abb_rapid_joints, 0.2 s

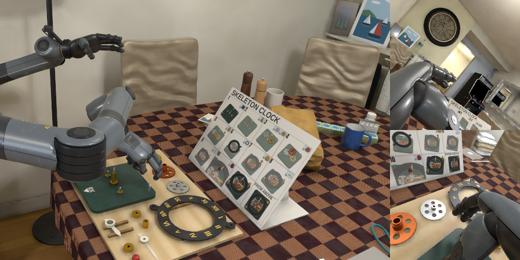R joints 66 75 -64 115 -128 91 -51, 548 -230 88, 28 16 -95, 39 -92 -4, 86, tips 17 -5 123, 28 97 125, 6 97 125, -13 40 66. L joints 23 53 -11 109 -77 18 -143, 581 99 358, 21 -98 -3, -94 -19 -30, 96, tips 17 13 122, 29 -106 123, 6 -107 125, -18 -107 121. Torso joints 527. Base. Camera -12 -1092 736, 59 68 -44, 79 -61 11
T_ROB_R: MoveAbsJ [65.9,74.7,-63.9,115.0,-127.6,91.3,-51.2], vmax, fine, tool0;
T_ROB_R: g_MoveTo 85.7;
T_ROB_R: Set_thumb [17.3,-5.3,123.3];
T_ROB_R: Set_index [28.2,97.1,124.7];
T_ROB_R: Set_middle [5.6,96.7,124.5];
T_ROB_R: Set_ring [-13.1,40.2,66.3];
T_ROB_L: MoveAbsJ [22.7,53.3,-10.7,109.2,-77.0,18.1,-142.9], vmax, fine, tool0;
T_ROB_L: g_MoveTo 96.0;
T_ROB_L: Set_thumb [16.9,12.6,122.0];
T_ROB_L: Set_index [29.1,-106.0,123.5];
T_ROB_L: Set_middle [5.6,-106.9,124.6];
T_ROB_L: Set_ring [-18.0,-107.0,121.0];
Set_torso [526.9];
Set_base [0.0,0.0,0.0];

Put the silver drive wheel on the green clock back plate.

T_ROB_R: MoveAbsJ [66.1,74.9,-63.8,114.2,-127.0,90.8,-52.7], vmax, fine, tool0;
T_ROB_R: g_MoveTo 63.9;
T_ROB_R: Set_thumb [16.3,8.2,123.8];
T_ROB_R: Set_index [27.2,85.5,124.7];
T_ROB_R: Set_middle [5.6,85.4,124.6];
T_ROB_R: Set_ring [-13.2,40.2,66.4];
Set_base [-0.2,0.0,0.0];
